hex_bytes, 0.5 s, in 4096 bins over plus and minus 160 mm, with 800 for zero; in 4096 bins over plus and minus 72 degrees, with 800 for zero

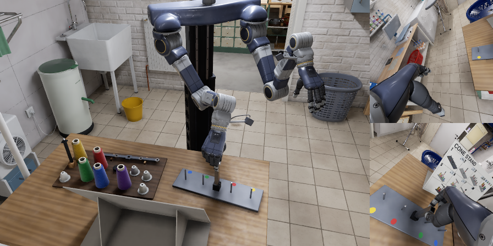R 95 748 788, 0 100 0, -39 0 -92, 4, tips 15 32 124, 16 58 126, 7 45 63, -10 43 56, -22 42 51. L 448 592 973, 0 100 0, -26 0 97, 96, tips 15 12 123, 21 -106 124, 4 -106 125, -13 -107 122, -28 -104 102. Base. Camera 1756, -2 57 82, 100 4 0

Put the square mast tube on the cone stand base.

8037F6896800800800FFF800800800800800800800800800800800800800800800800800800800800800000800800800800800800800800800800800800800800800800800800
